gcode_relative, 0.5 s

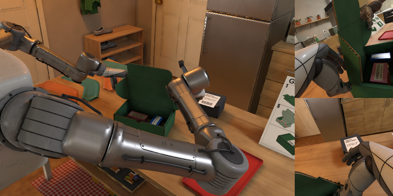R 725 -138 158, 6 68 -73, 94 -28 -18, 75, tips 11 5 134, 25 96 136, 6 97 135, -11 97 131. L 651 112 108, 13 -42 -90, -76 54 -36, 31, tips 15 -27 134, 24 -75 136, 7 -74 135, -12 -74 131. Base. Camera -106 -634 700, 67 55 -50, 65 -76 3

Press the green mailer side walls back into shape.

T1 G91 G1 X27.6 Y14.2 Z10.5 A11.3 B13.0 C-6.6 S75.1
T1 M100 (thumb) 0.2 -0.1 -1.0
T2 G91 G1 X0.0 Y0.0 Z0.0 A0.0 B0.0 C0.0 S29.9
T2 M100 (index) 1.0 1.1 0.1
